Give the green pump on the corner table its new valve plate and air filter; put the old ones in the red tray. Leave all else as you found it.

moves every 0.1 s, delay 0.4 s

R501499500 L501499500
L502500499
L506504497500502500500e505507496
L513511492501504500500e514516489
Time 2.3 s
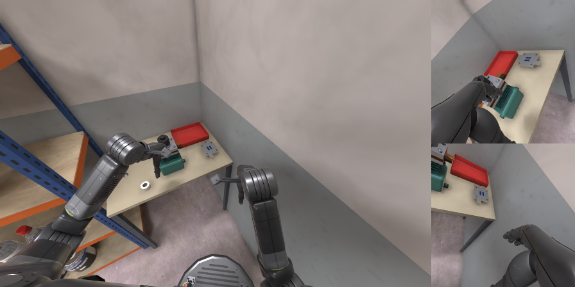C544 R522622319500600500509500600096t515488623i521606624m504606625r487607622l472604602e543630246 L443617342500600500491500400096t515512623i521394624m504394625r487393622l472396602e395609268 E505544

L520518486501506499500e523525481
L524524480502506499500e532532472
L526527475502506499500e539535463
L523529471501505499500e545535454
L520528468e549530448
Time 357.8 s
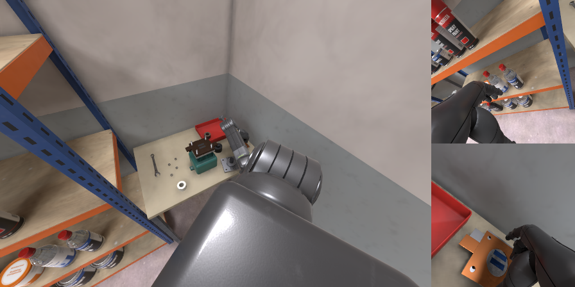C547 R535666406500600500587500549072t515488623i515606623m507544574r490541566l479539559e535621316 L400640230500600500580500441096t515512623i521394624m504394625r487393622l472396602e469630170 E442547

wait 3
Rt500507502i500492502
Rt500512503i500487503m500500498r500500499l500500499
Rt500506502i500493502m499500500r500499500l500500501
Rt500507501i500492502m500500499r500500499l500500499
Rt500508501i500491502m500500497r500500497l500500497
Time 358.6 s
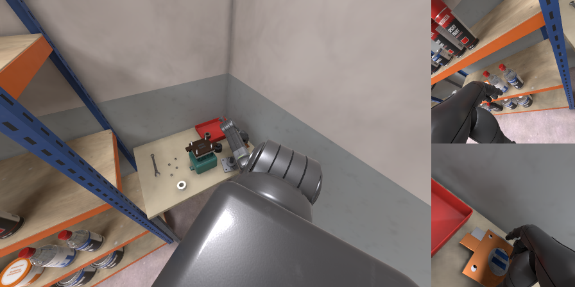C547 R535667406500600500587500549070t515489623i515604624m507544574r490541566l479539559e535621316 L400640230500600500580500441096t515512623i521394624m504394625r487393622l472396602e469630170 E442547

Rl501500497
Rm500500497r500500497l501501497
Ri501492501m500500497r500500497l501501498
Rm500500497l500500498
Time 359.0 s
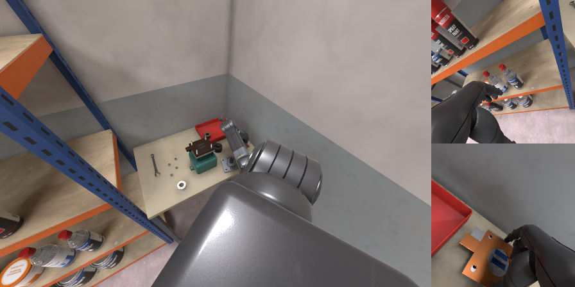C547 R536666406500600500587500549060t515496625i514598625m506544573r490540565l479539558e535621316 L400640230500600500580500441096t515512623i521394624m504394625r487393622l472396602e469630170 E442547

Ri501493501m500500497r500500497l500500498
hold
R500501499m500500497r500501498l500501498
R501501499
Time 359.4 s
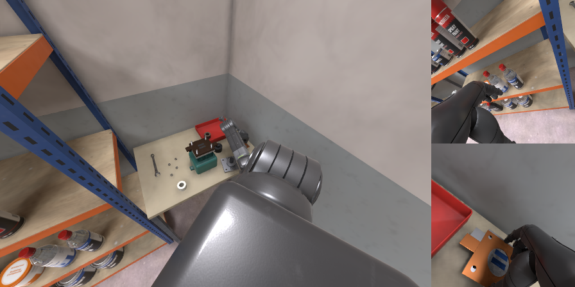C547 R536666406500600500587500549060t515496625i515597625m506544568r490540561l479540555e535621316 L400640230500600500580500441096t515512623i521394624m504394625r487393622l472396602e469630170 E442547

R501501499499501500500t501506501i500494501
Rt501505501i500495501r499501499
R500501499m500500501r499501500
R500501498
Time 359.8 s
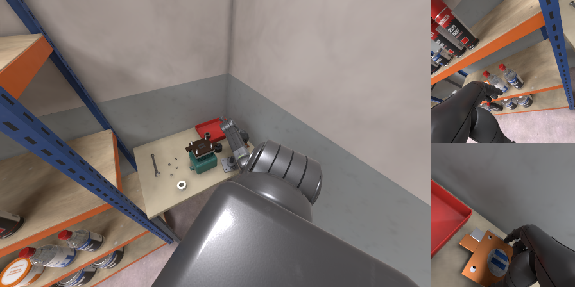C547 R536666406500600500587500549059t515496625i515597625m506544565r490541558l479541553e535621316 L400640230500600500580500441096t515512623i521394624m504394625r487393622l472396602e469630170 E442547

Rt500505501i500496501
Rt500502500i500499500m500500499
Rt500499500i500501500m500500499
Ri500501500
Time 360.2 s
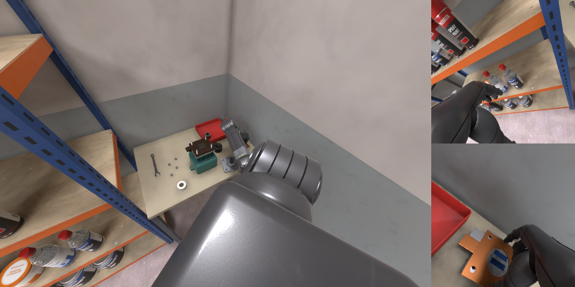C547 R536666406500600500587500549060t515496625i515597626m506544565r490542558l478541552e535621317 L400640230500600500580500441096t515512623i521394624m504394625r487393622l472396602e469630170 E442547

Rt500498500i500502500
Rt500498500i500502500
Rt500495499i500506499m500500501r500499500l500500501
Rt500495499i500507498m500499505r500500502
R499499500m500500506r500501504l501498503
Ri500502499m500500506r500500504l501497503
Rm500500505r500500503l501498503
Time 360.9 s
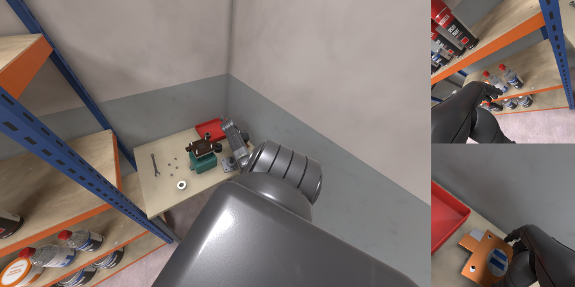C547 R536666405500600500587500549065t515492624i515601625m506544565r490542558l478541552e535621316 L400640230500600500580500441096t515512623i521394624m504394625r487393622l472396602e469630170 E442547

Rr500500502
Rr500500502l500500502
hold
hold
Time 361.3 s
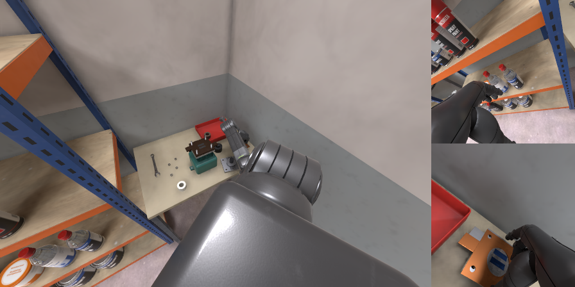C547 R536667405500600500587500549072t515488623i515606624m506544571r490542562l479538556e535621316 L400640230500600500580500441096t515512623i521394624m504394625r487393622l472396602e469630170 E442547

Rr500499501l500501501
hold
Rr500499501l500501501
Rr500499501
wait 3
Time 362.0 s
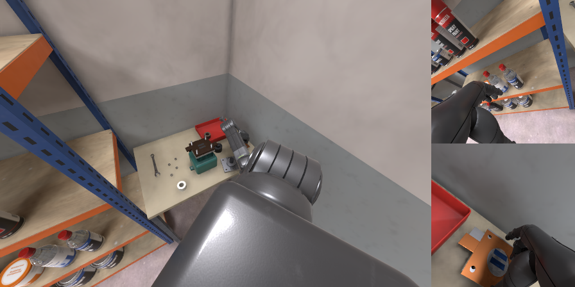C547 R536667405500600500587500549072t515488623i515606623m506543574r490540566l478539559e535621316 L400640230500600500580500441096t515512623i521394624m504394625r487393622l472396602e469630170 E442547

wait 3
R499494499
R499489499e505498501
R499483500
R499482500
R499486500
hold
hold
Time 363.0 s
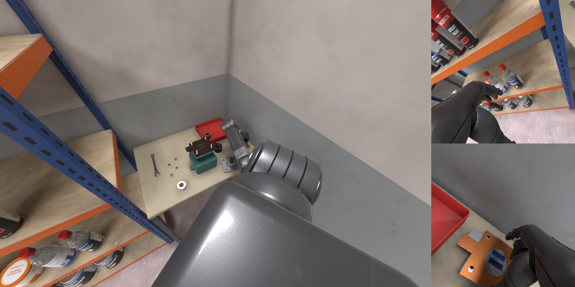C547 R536663405500600500587500549072t515488623i515606623m506543574r490540566l478539559e536621317 L400640230500600500580500441096t515512623i521394624m504394625r487393622l472396602e469630170 E442547

hold
hold
hold
hold
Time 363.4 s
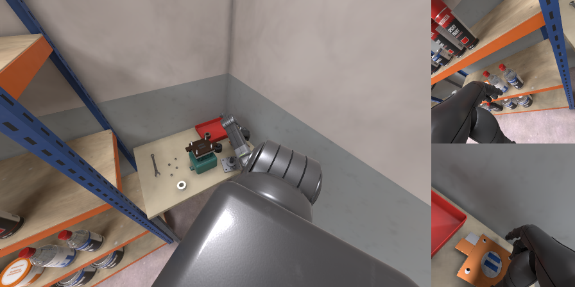C547 R536660405500600500587500549072t515488623i515606623m506543574r490540566l478539559e536620317 L400640230500600500580500441096t515512623i521394624m504394625r487393622l472396602e469630170 E442547

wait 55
Ri501500501m500500505
Ri504500501m499502521
Ri507500501m498523542
Ri507500501m500555545
Rm501554529
Rm502538510
Rm501518500
Rm500509499
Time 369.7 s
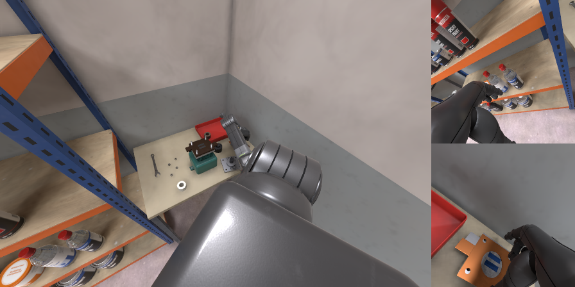C547 R536660405500600500587500549082t515488623i522606624m504564617r490540566l478539559e536620317 L400640230500600500580500441096t515512623i521394624m504394625r487393622l472396602e469630170 E442547

hold
hold
hold
hold
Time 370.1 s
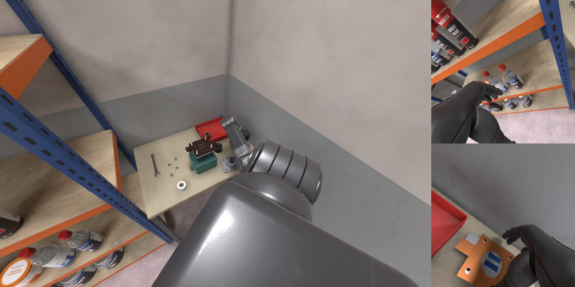C547 R536660405500600500587500549096t515488623i523606624m506605626r490540566l478539559e536620317 L400640230500600500580500441096t515512623i521394624m504394625r487393622l472396602e469630170 E442547

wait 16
R495494494501496500500
R490490487501491500500
R485485479501485500500
R482481475500481500500
R480479472500479499500
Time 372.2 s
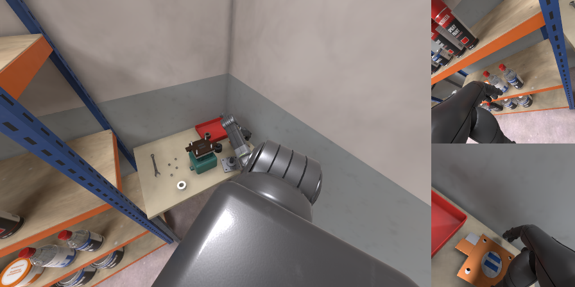C547 R536660405500600500587500550096t515488623i524606624m506606625r490540566l478539559e537621316 L400640230500600500580500441096t515512623i521394624m504394625r487393622l472396602e469630170 E442547

R479478471500478499500
R478479471501478500500e521502479
R478478473501478500500
R477479475500479500500
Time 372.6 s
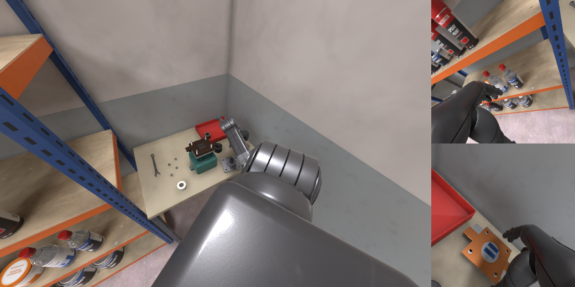C547 R530653396500600501573499568096t515488623i524606624m506606625r490540566l478539559e542624308 L400640230500600500580500441096t515512623i521394624m504394625r487393622l472396602e469630170 E442547

R476479477500479500500
R474478479500478500500
R473478481501478500500
R472478484501479500500
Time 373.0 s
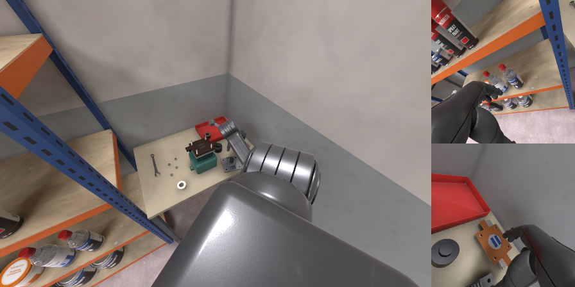C547 R521644384500600502547498588096t515488623i524606624m506606625r490540566l478539559e550624300 L400640230500600500580500441096t515512623i521394624m504394625r487393622l472396602e469630170 E442547

R470479485501478500500e510494507
R469479488500478500500e507493512
R468479490500478500500e504493516
R467478493501479500500
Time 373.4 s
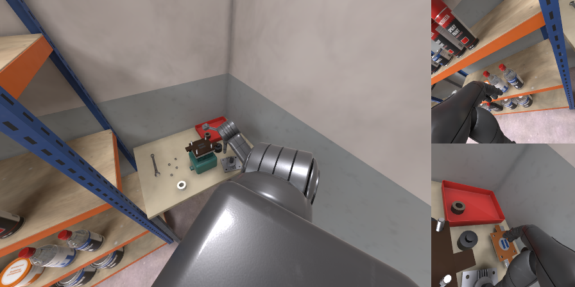C547 R512637378500600503523497597096t515488623i524606624m506606625r490540566l478539559e554623299 L400640231500600500580500441096t515512623i521394624m504394625r487393622l472396602e469630170 E442547

R466479495501478500500
R467480496501479500500
R469483497500478500500
R472486497500478500500
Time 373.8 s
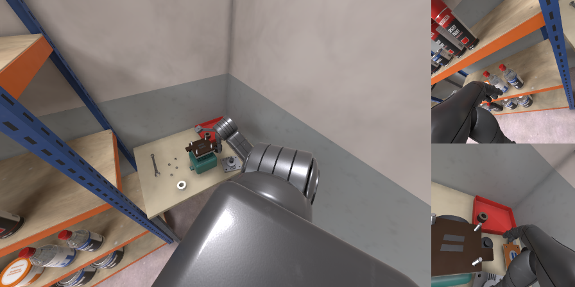C547 R498628374499600505490495599096t515488623i524606624m506606625r490540566l478539559e555620305 L400640231500600500580500441096t515512623i521394624m504394625r487393622l472396602e469630170 E442547

R475490497501479500500
R475501497501485500500
R475512497500491500500
R481520498
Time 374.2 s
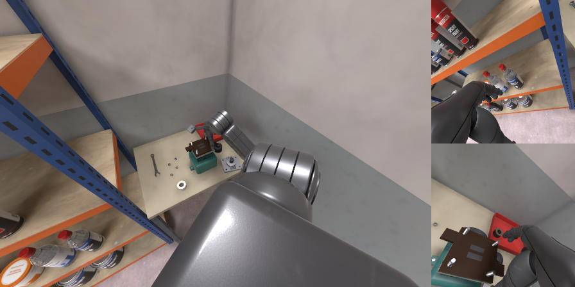C547 R488622373498600504465495594096t515488623i524606624m506606625r490540566l478539559e554617313 L400640230500600500580500441096t515512623i521394624m504394625r487393622l472396602e469630170 E442547

R491521499
R498515499
hold
hold
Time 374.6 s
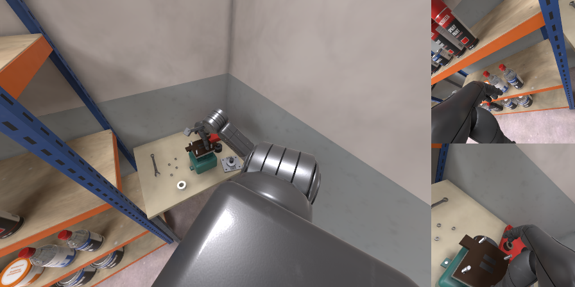C547 R480627371498600504451495587096t515488623i524606624m506606625r490540566l478539559e552617315 L400640230500600500580500441096t515512623i521394624m504394625r487393622l472396602e469630170 E442547

R499499500
hold
hold
hold
